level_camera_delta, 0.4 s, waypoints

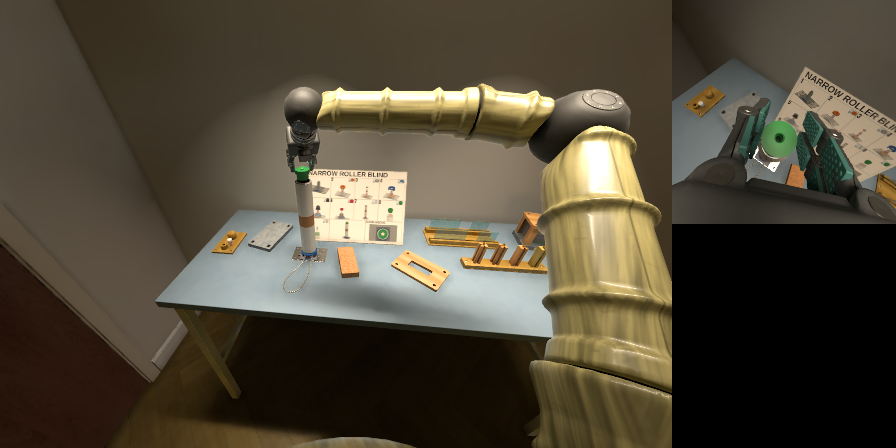R -108 229 688, -18 71 68, 97 1 25, 45. Head -11 34. Camera 610, 0 56 83, 100 0 0

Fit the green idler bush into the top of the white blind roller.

R500502500500500500491
